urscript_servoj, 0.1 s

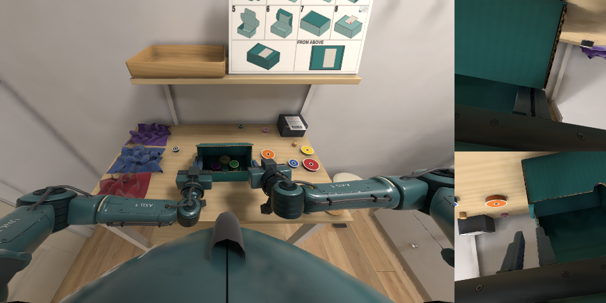R joints 61 43 -96 134 -4 -87 90, 441 -108 128, 87 8 -48, -11 99 -3, 19. L joints 49 35 -98 114 -38 -86 101, 485 108 94, 99 2 -12, -1 100 2, 3. Torso joints 378. Base. Head 0 46. Camera 110 1 527, 70 0 -72, 0 -100 0
servoj([1.0640, 0.7487, -1.6702, 2.3391, -0.0768, -1.5105, 1.5648]) # right
rq_move(211) # right
servoj([0.8613, 0.6159, -1.7159, 1.9953, -0.6669, -1.5077, 1.7625]) # left
rq_move(249) # left
set_torso([0.378])
set_base([0.000, 0.000, 0.0000])
set_head([-0.0006, 0.7994])

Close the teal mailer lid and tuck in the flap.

servoj([1.1679, 0.9582, -1.6344, 2.3870, 0.0965, -1.2328, 1.4320]) # right
rq_move(214) # right
servoj([0.8619, 0.6163, -1.7141, 1.9936, -0.6594, -1.5062, 1.7613]) # left
rq_move(245) # left
set_base([0.000, 0.000, 0.0001])
